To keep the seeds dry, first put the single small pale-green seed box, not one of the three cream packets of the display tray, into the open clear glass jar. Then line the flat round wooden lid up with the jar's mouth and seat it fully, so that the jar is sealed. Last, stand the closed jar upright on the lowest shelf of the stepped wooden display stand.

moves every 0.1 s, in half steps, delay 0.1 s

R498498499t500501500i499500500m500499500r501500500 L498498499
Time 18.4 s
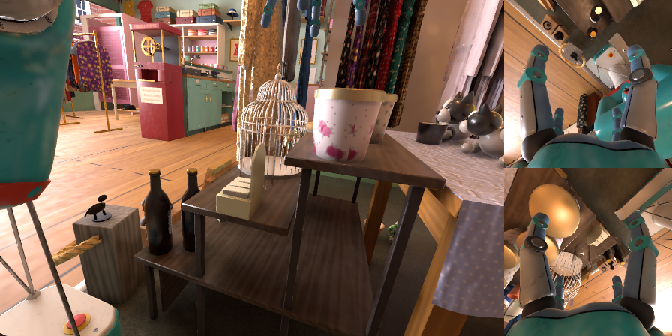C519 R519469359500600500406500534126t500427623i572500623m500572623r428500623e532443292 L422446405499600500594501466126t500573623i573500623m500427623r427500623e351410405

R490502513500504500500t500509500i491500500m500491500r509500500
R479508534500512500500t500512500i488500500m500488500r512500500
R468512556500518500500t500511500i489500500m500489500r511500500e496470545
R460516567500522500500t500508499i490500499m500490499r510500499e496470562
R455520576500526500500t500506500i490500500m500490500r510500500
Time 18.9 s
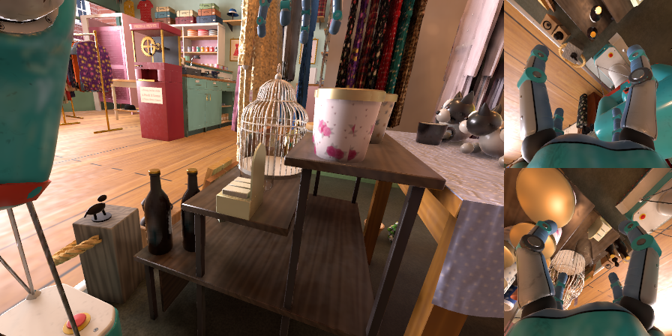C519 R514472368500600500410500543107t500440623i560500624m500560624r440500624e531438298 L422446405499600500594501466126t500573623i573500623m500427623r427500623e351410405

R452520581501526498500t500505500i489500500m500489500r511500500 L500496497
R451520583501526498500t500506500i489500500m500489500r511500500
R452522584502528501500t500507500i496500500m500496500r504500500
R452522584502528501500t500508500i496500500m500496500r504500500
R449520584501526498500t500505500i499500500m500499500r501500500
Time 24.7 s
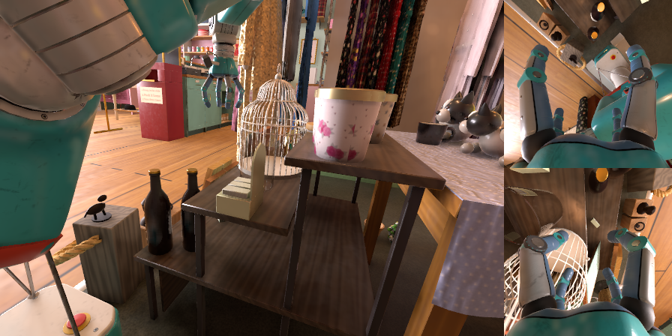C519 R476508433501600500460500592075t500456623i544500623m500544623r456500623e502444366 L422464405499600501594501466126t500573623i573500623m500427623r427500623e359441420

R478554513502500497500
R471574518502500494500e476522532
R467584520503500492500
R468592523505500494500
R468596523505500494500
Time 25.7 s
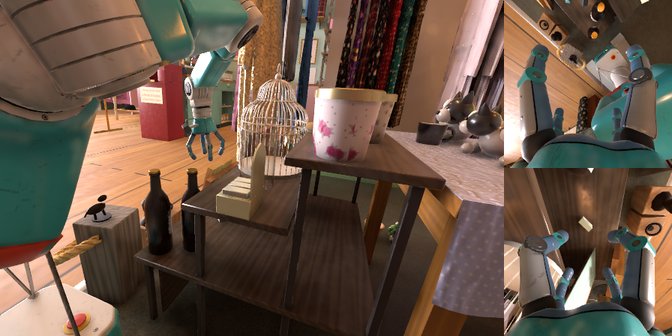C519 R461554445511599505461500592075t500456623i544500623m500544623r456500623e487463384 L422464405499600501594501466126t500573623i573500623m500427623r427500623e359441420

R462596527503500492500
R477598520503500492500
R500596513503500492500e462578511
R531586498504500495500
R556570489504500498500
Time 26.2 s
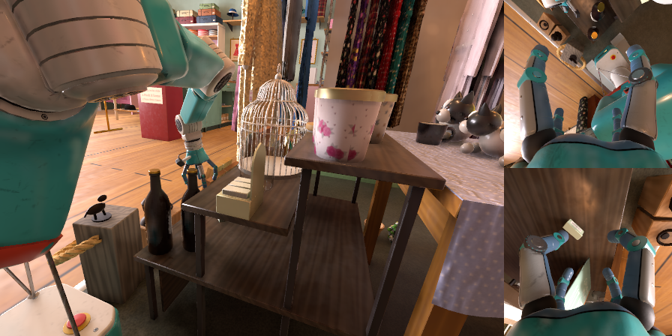C519 R456581450518598506461501592075t500456623i544500623m500544623r456500623e473486392 L422464405499600501594501466126t500573623i573500623m500427623r427500623e359441420

R562560487504500501500e544546491
R552556491
R535550496
R523542500
R510524500
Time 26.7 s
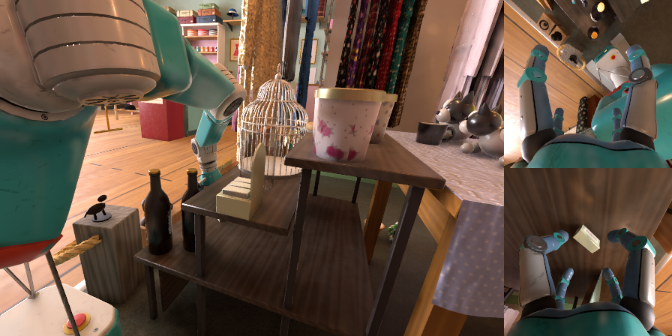C519 R469598448518598508461499592075t500456623i544500623m500544623r456500623e480499390 L422464405499600501594501466126t500573623i573500623m500427623r427500623e359441420

hold
R499496502
hold
hold
hold
hold
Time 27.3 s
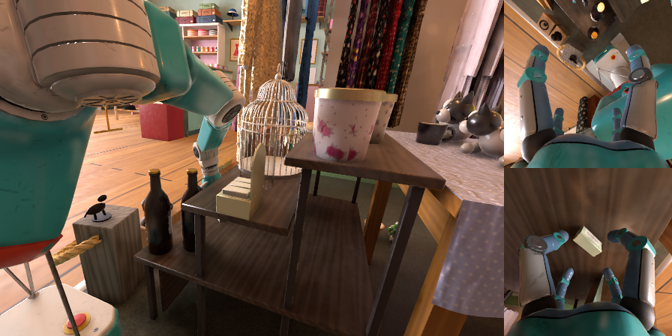C519 R470600448518598508461499592075t500456623i544500623m500544623r456500623e480502389 L422464405499600501594501466126t500573623i573500623m500427623r427500623e359441420

hold
hold
R499496502
hold
hold
hold
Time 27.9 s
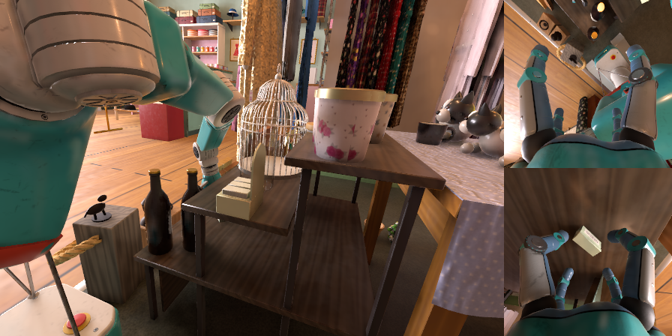C519 R470600449518598508461499592075t500456623i544500623m500544623r456500623e480503389 L422464405499600501594501466126t500573623i573500623m500427623r427500623e359441420

R506514499504500501500
R510534503510498503500
R512542504510498503500
R509538504509500504500
R506532505508500503500
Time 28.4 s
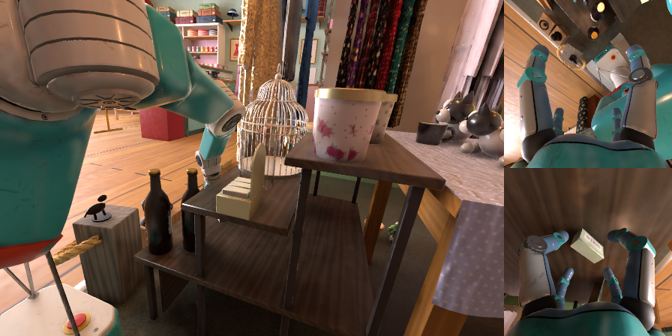C519 R472607449515598514460493591075t500456623i544500623m500544623r456500623e480507388 L422464405499600501594501466126t500573623i573500623m500427623r427500623e359441420

R505524504508500503500
R502512501
R502502501
hold
hold
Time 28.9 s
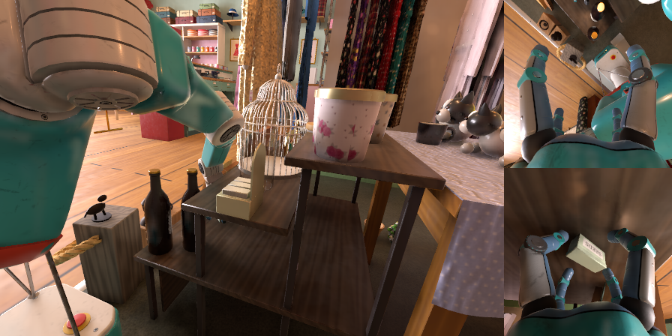C519 R473612450514597518461488591075t500456623i544500623m500544623r456500623e480513386 L422464405499600501594501466126t500573623i573500623m500427623r427500623e359441420

Rt500490500i491500500m500510500r509500500
Rt500491502i490500503m500510501r510500503
Rt500492502i490500503m500509501r510500503
Rt500494502i490500502m500507501r510500502
Rt500492501i486500500m500506501r514500500
Rt500491500i485500499m500506501r515500499
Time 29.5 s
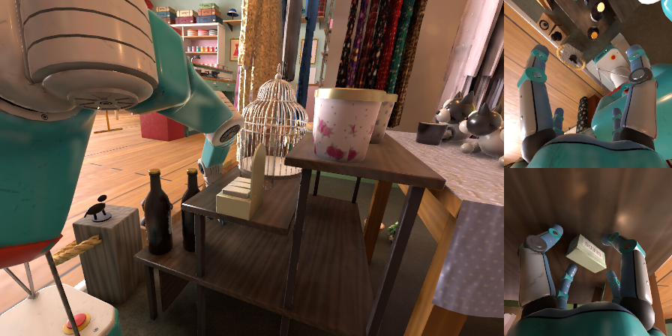C519 R472612450514597518461488591095t500446625i534500626m500554624r466500626e480513386 L422464405499600501594501466126t500573623i573500623m500427623r427500623e359441420

Rt500490499i485500497m500507500r515500497
Rt500490499i489500498m500507500r511500498
Rt500491498m500507499
Rt500493498m500507499
Ri496500499m500507499r504500499
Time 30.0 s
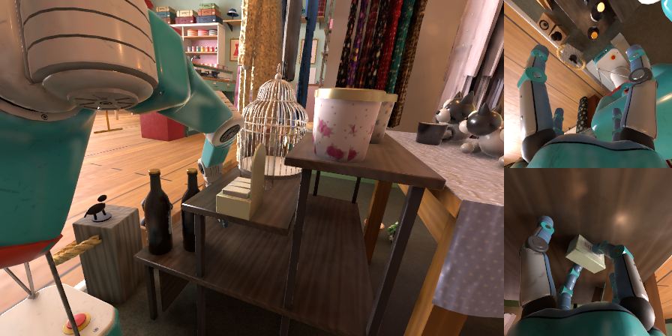C519 R472612450514597518461488591121t500431624i517500624m500565625r483500624e480513386 L422464405499600501594501466126t500573623i573500623m500427623r427500623e359441420

Ri494500498m500506499r505500498
R498492499i493500497r507500497
R494474498i492500496r508500496
R489454502498500499500i491500495r509500495e502456511
R478436509494500498500i490500494r510500495
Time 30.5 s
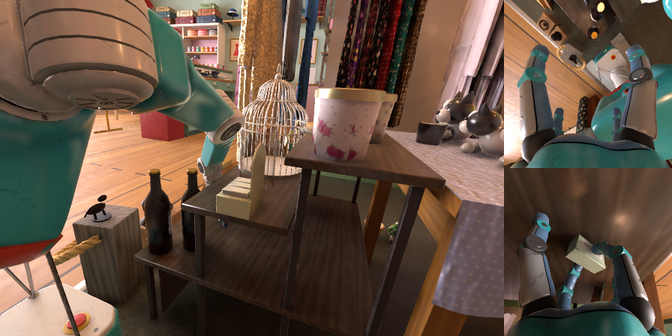C519 R472610450513597518460488591126t500427623i516500624m500573623r484500624e481511387 L422464405499600501594501466126t500573623i573500623m500427623r427500623e359441420

R468426516491500498500
R462418524488500499500
R460408527487500498500
R464400518488498499500
R476398502490498500500e494436508
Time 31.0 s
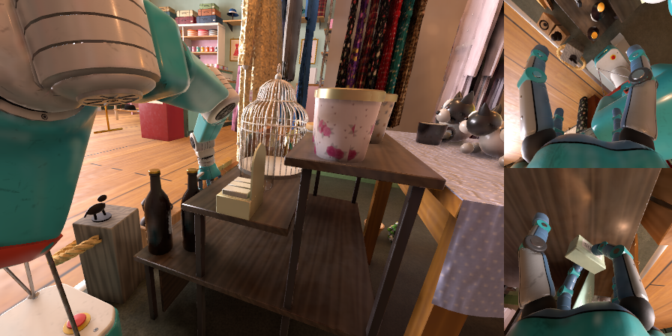C519 R464590455515598510460497592126t500427623i516500623m500573623r485500623e475500390 L422464405499600501594501466126t500573623i573500623m500427623r427500623e359441420

R494396485493500502500e526416499
R503398470496500505500e547408490
R514402458498500506500e558404479
R518404453498500506500e558410469
R520408450498500506500e556422465
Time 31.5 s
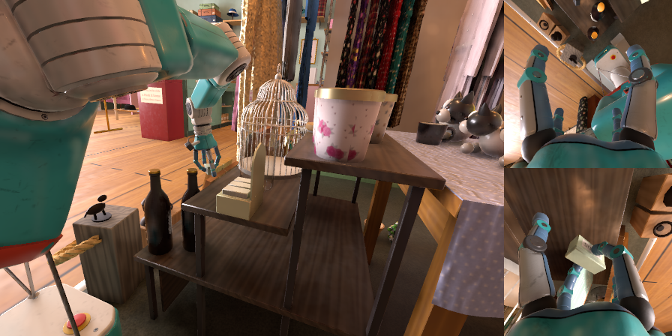C519 R462563450513599505459501591126t500427623i516500623m500573623r485500623e483477389 L422464405499600501594501466126t500573623i573500623m500427623r427500623e359441420

R520406450498500506500e554426458
R523406450498500506500e549432454
R523406452498500506500e546436449
R525406454496498505500
R530408453494498505500
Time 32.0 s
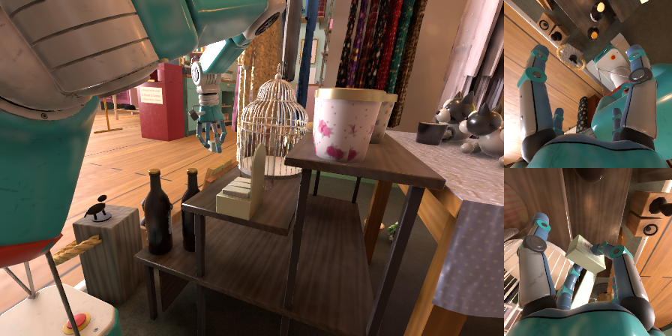C519 R468538437507600504459499591126t500427623i516500623m500573623r485500623e498456376 L422463405499600501594501466126t500573623i573500623m500427623r427500623e359441420

R540414453495500504500
R548420453495500504500e539464442
R559430452
R570440450498500503500
R575454453499500504500
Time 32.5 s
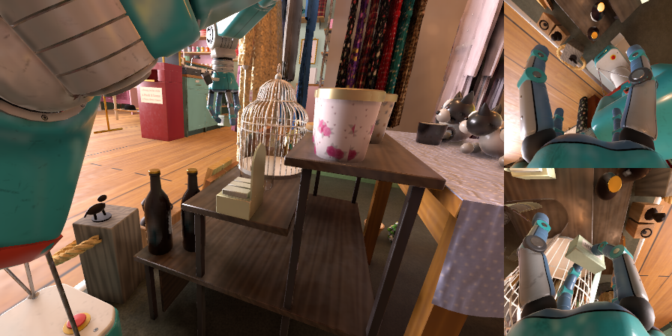C519 R480517425504600500458502591126t500427623i516500623m500573623r485500623e510446360 L422464405499600501594501466126t500573623i573500623m500427623r427500623e359441420

R571466458499498504500
R565474464e534500448
R558480469500500503500e525500456
R549484474
R540490480
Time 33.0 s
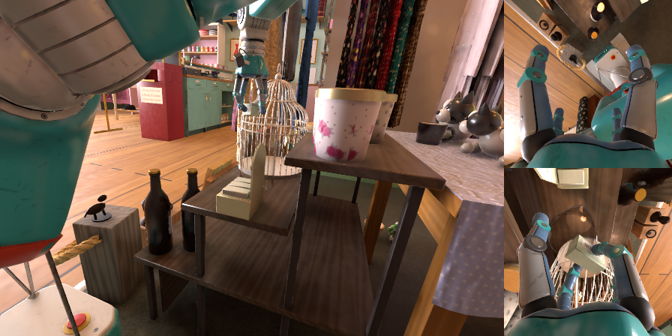C519 R499508414500600500457500591126t500427623i516500623m500573623r485500623e521446345 L422464405499600501594501466126t500573623i573500623m500427623r427500623e359441420

R521492488
hold
hold
hold
R502516501
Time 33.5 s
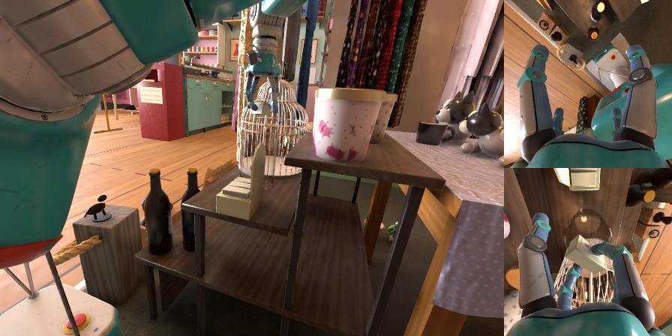C519 R504507412500600500458500591126t500427623i516500623m500573623r485500623e523447341 L422464405499600501594501466126t500573623i573500623m500427623r427500623e359441420

R503538502
R502552501
R502554501
R500550500e503512510
R498544499e500508510
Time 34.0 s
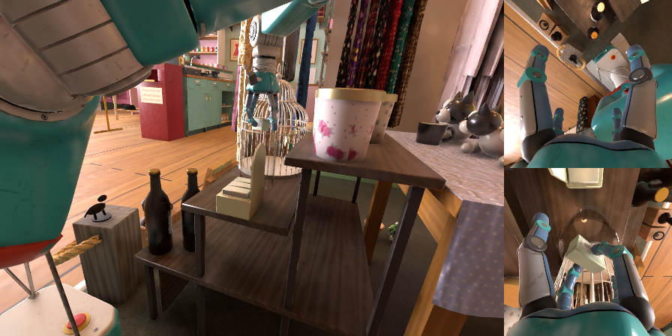C519 R505519412500600500458500591126t500427623i516500623m500573623r485500623e525451343 L422464405499600501594501466126t500573623i573500623m500427623r427500623e359441420

R498534499
R501526498
R501512498
hold
hold
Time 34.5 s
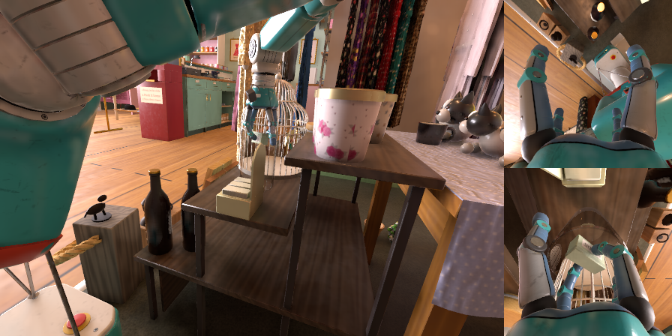C519 R505527412500600500458500591126t500427623i516500623m500573623r485500623e525453344 L422464405499600501594501466126t500573623i573500623m500427623r427500623e359441420

Ri506500500r494500500
Ri510500500r490500500
Ri509500499r491500499
Ri507500500r493500500
Ri502500501r494500501
Ri501500502r493500503
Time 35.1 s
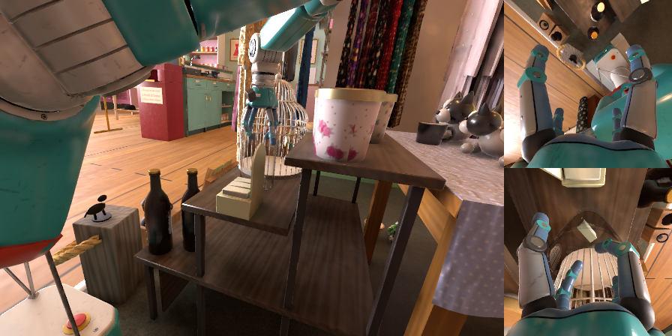C519 R505526412500600500458500591126t500427623i522500621m500573623r480500621e525453344 L422464405499600501594501466126t500573623i573500623m500427623r427500623e359441420

Ri499500503r494500504
Ri497500502r496500503
Ri497500502r498500503
Ri497500500r502500501
Ri500500499r505500499
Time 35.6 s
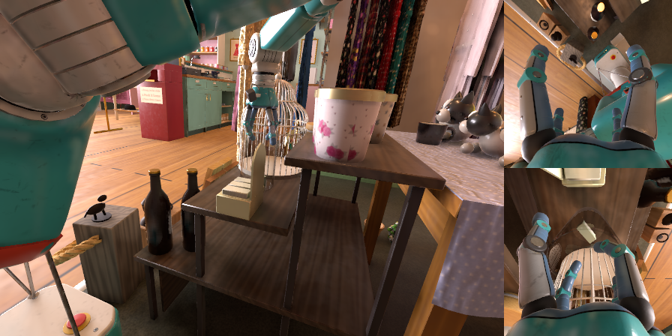C519 R505526412500600500458500591126t500427623i520500625m500573623r476500625e525453344 L422464405499600501594501466126t500573623i573500623m500427623r427500623e359441420

R498498499r507500497
Ri502500499r506500496
R498494499r501500498
R498472499r497500500
R500448500i501500500
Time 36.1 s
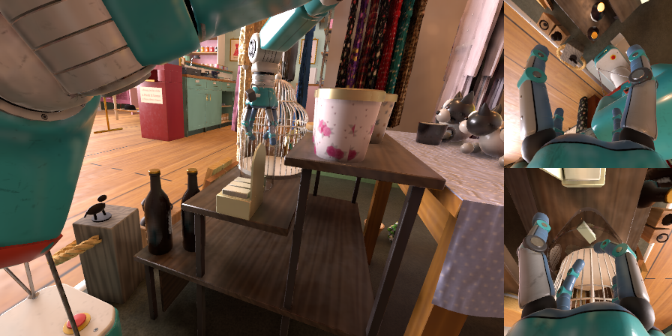C519 R505526412500600500458500591126t500427623i520500623m500573623r483500622e525453344 L422464405499600501594501466126t500573623i573500623m500427623r427500623e359441420

R504428498
R511418496500502500500r498500501e494476485
R525410496500508500500e492474484
R540408500500514500500
R556418509499518502500
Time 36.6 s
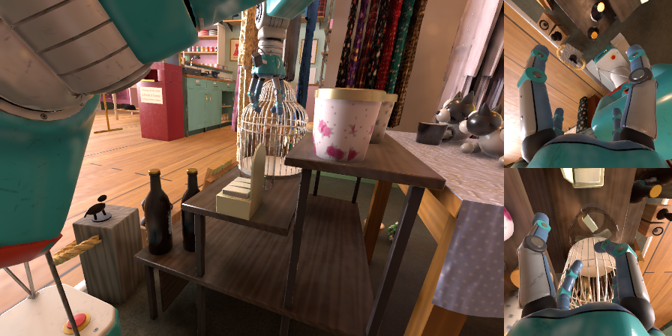C519 R509505412500600500461500592126t500427623i521500623m500573623r479500623e524447341 L422464405499600501594501466126t500573623i573500623m500427623r427500623e359441420

R566426519500518500500
R573442532500520500500
R580458540500522500500
R585482543500522500500
R585500543501520498500e472524571
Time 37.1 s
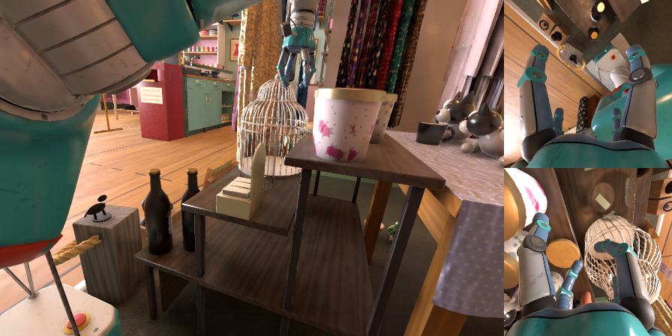C519 R528490420499600500479500598126t500427623i521500623m500573623r479500623e520446346 L422464405499600501594501466126t500573623i573500623m500427623r427500623e359441420

R579524531500520497500e477534560
R567538517500518497500e488540546
R556544505501514498500
R543544500501512498500
R535538494501510498500
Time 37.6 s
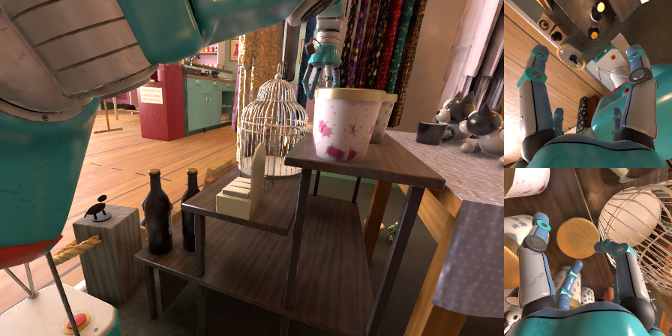C519 R547499426499600500495500600126t500427623i521500623m500573623r479500623e516456361 L422464405499600501594501466126t500573623i573500623m500427623r427500623e359441420

R526530492500506500500
R515514494500504500500
hold
R498496499
hold
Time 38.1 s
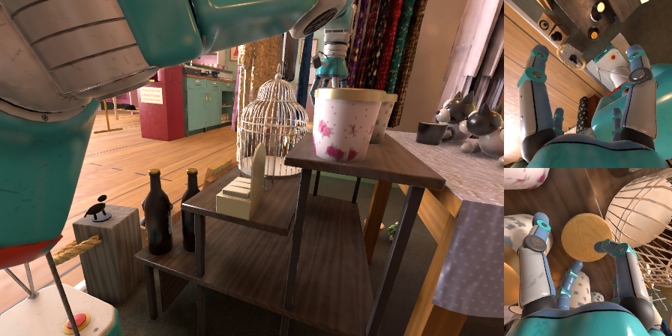C519 R552505425500600500500500600126t500427623i521500623m500573623r479500623e518460361 L422464405499600501594501466126t500573623i573500623m500427623r427500623e359441420

Rt500506501i519500501m500488501r481500501
Rt500509500i543500500m500492500r457500500
Rt500507500i541500499r459500499
Ri529500498r471500498
hold
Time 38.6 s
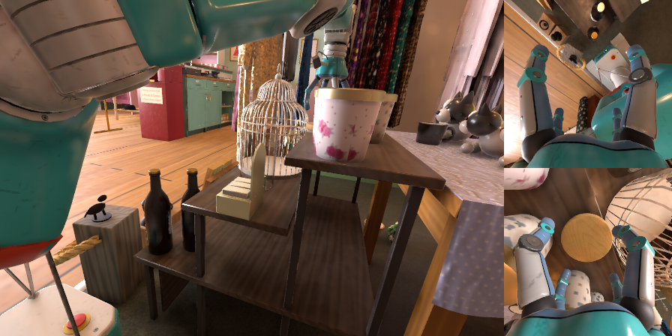C519 R552505425500600500500500600116t500435623i557500625m500564624r443500625e518460361 L422464405499600501594501466126t500573623i573500623m500427623r427500623e359441420

hold
hold
hold
R501500498
R501518498
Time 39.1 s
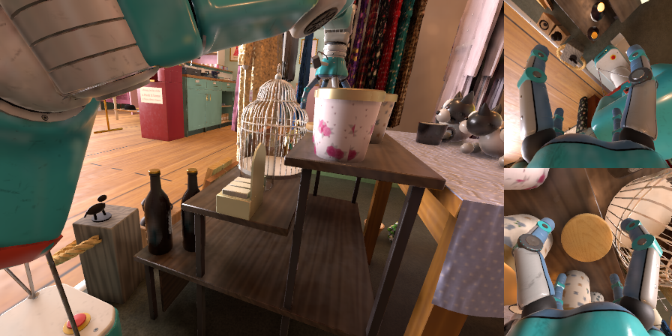C519 R552505425500600500500500600116t500435623i564500623m500565623r436500623e518460361 L422464405499600501594501466126t500573623i573500623m500427623r427500623e359441420

R502536497
R502544497
R501540498
R498534499
R498528499
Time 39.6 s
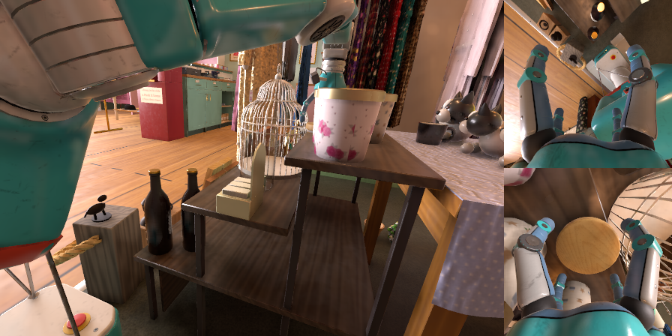C519 R552515425500600500500500600116t500435623i564500623m500565623r436500623e521463359 L422464405499600501594501466126t500573623i573500623m500427623r427500623e359441420

hold
R498502499e496494499
Re496494502
R500496500
hold
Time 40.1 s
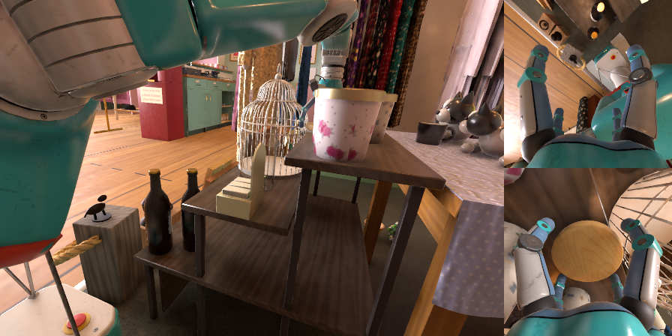C519 R552519425500600500500500600116t500435623i564500623m500565623r436500623e521463359 L422464405499600501594501466126t500573623i573500623m500427623r427500623e359441420

hold
hold
hold
Rt500506500i496500500m500495500r504500500
hold
Ri496500500r504500500
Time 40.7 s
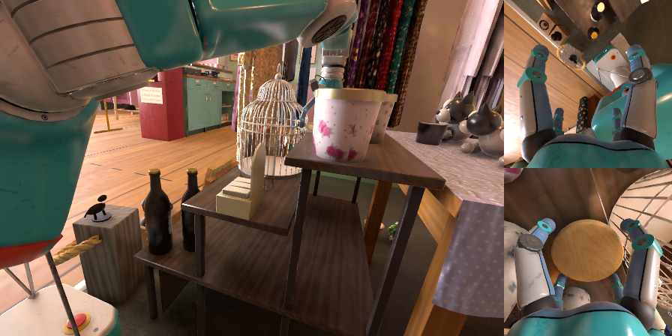C519 R552519425500600500500500600111t500438623i563500623m500562623r437500623e521463359 L422464405499600501594501466126t500573623i573500623m500427623r427500623e359441420

Rt500503500i496500500m500495500r504500500
Ri496500500m500495500r504500500
Ri495500500m500495500r504500500
Rt500502500i495500500m500495500r504500500
Rt500503500i495500500m500495500r505500500
Rt500503500i495500500m500495500
Rt500499500i499500500m500499500r501500500
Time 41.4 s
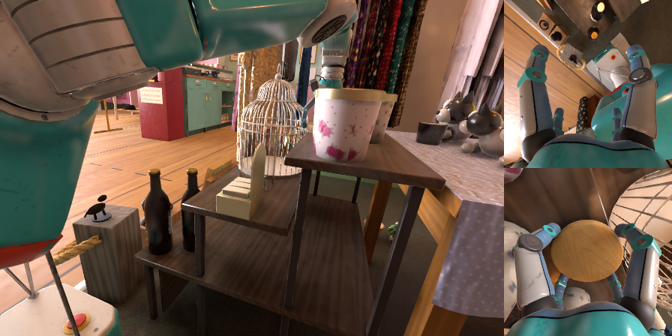C519 R552519425500600500500500600097t500443623i555500623m500554623r445500623e521463359 L422464405499600501594501466126t500573623i573500623m500427623r427500623e359441420

Rt500515500i477500499m500477498r523500499
Rt500531496i456500490m500456489r544500490
Rt500542490i442500478m500444478r558500479
hold
Ri444500479
Rt500540491
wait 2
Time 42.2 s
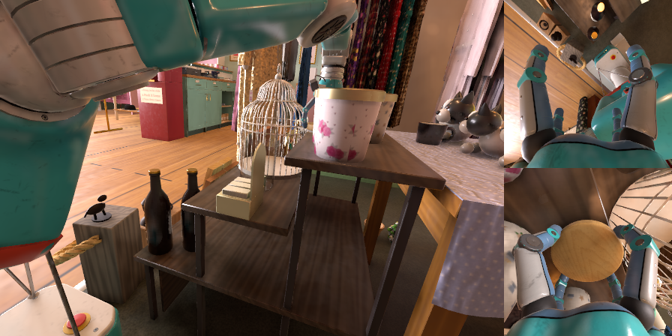C519 R552519425500600500500500600092t500446623i553500623m500551623r447500623e521463359 L422464405499600501594501466126t500573623i573500623m500427623r427500623e359441420

R495478496501498498500
R491458496
R482442494500496500500
R472436491499492502500
R455432486500488500500
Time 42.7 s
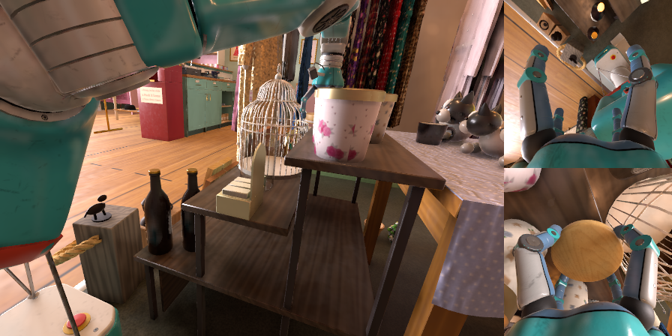C519 R549510424500600500497500600092t500446623i553500623m500551623r447500623e521460357 L422464405499600501594501466126t500573623i573500623m500427623r427500623e359441420

R440434483500486500500
R424454475500482500500e504456455
R411476469500478500500
R408496466500476500500
R410508470500476500500
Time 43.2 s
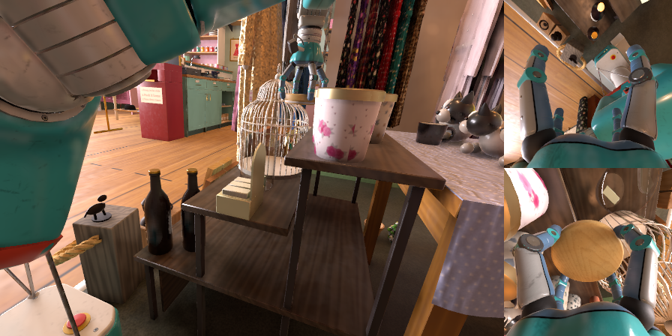C519 R530498418501600500480500598092t500446623i553500623m500551623r447500623e522449346 L422464405499600501594501466126t500573623i573500623m500427623r427500623e359441420

R416516475499476502500
R426516479499478502500e502494487
R438518486500482500500e498492496
R447520490500486500500e497496500
R459522494500490503500
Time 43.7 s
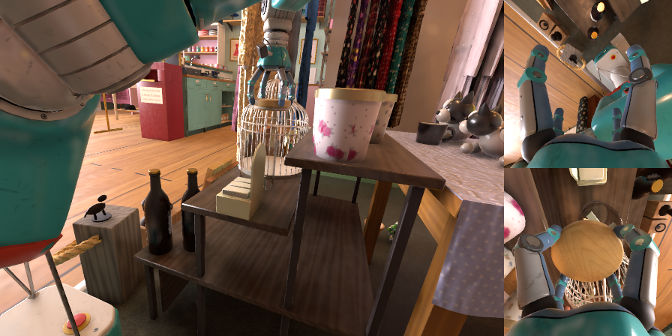C519 R510504413501600500461500592092t500446623i553500623m500551623r447500623e523447341 L422464405499600501594501466126t500573623i573500623m500427623r427500623e359441420

R472520497500492503500
R485510496500496500500
hold
hold
hold
R500514500
